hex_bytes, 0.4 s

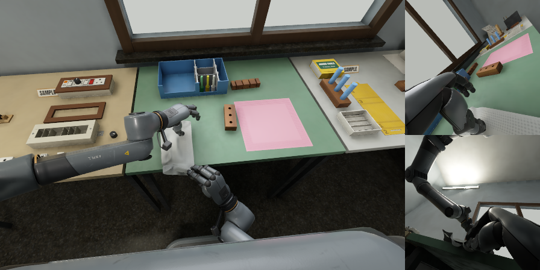R -33 574 242, -76 11 64, -2 -99 15, 0, tips 15 38 125, 24 50 125, 6 50 125, -13 42 60. L -52 551 425, 25 93 27, -62 37 -69, 64, tips 17 -6 124, 27 -86 125, 6 -87 125, -13 -40 67. Base. Camera 1363, 0 82 57, 100 0 0

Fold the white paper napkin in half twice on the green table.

8038157FF800800800FFF8007DF80A80582180880081880B80080080080080080080080080057F80E7EC800800800800800800800800800800800800800
